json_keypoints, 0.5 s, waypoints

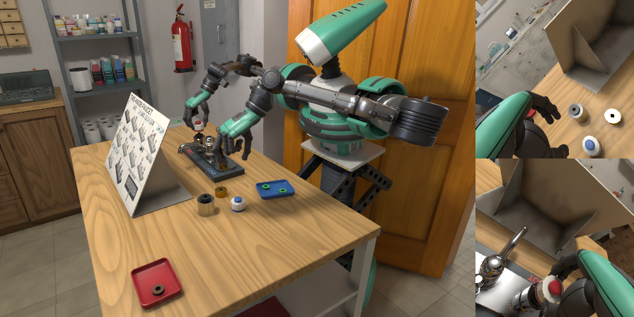R 486 -279 127, 0 0 -100, 100 -6 0, 32, tips 16 21 124, 24 70 126, 6 68 125, -10 41 57, -22 40 52. L 556 148 172, 0 0 -100, -97 26 0, 40, tips 15 -19 124, 24 -74 125, 7 -74 125, -10 -40 66, -21 -39 59. Base. Camera 904 801 519, -43 -79 -43, -87 49 -3
{"right": {"points": [485.5, -279.2, 247.1, 460.0, -277.5, 127.0, 512.0, -280.4, 127.2], "thumb": [15.5, 21.5, 124.4], "index": [23.7, 69.6, 125.6], "middle": [6.2, 67.6, 125.0], "ring": [-9.7, 40.6, 57.2], "little": [-21.6, 40.3, 52.1]}, "left": {"points": [556.1, 148.3, 291.8, 527.1, 155.6, 171.7, 585.4, 140.2, 171.9], "thumb": [14.8, -19.0, 123.9], "index": [23.9, -74.0, 125.3], "middle": [6.6, -74.5, 124.9], "ring": [-9.8, -40.1, 65.9], "little": [-21.5, -39.3, 59.3]}, "base": [0.0, 0.0, 0.000]}

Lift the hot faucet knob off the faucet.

{"right": {"points": [485.3, -279.8, 251.1, 467.5, -278.5, 131.0, 504.1, -280.6, 131.1], "thumb": [19.6, 60.5, 109.4], "index": [20.6, 47.7, 118.6], "middle": [5.2, 50.1, 118.1], "ring": [-10.2, 42.4, 55.7], "little": [-21.4, 40.6, 51.4]}, "left": {"points": [555.7, 148.4, 292.1, 526.8, 155.7, 172.0, 585.0, 140.3, 172.2], "thumb": [14.9, -18.9, 123.9], "index": [23.9, -74.6, 125.3], "middle": [6.5, -74.5, 124.9], "ring": [-9.8, -40.1, 65.7], "little": [-21.3, -38.7, 59.0]}, "base": [-0.2, 0.0, 0.000]}
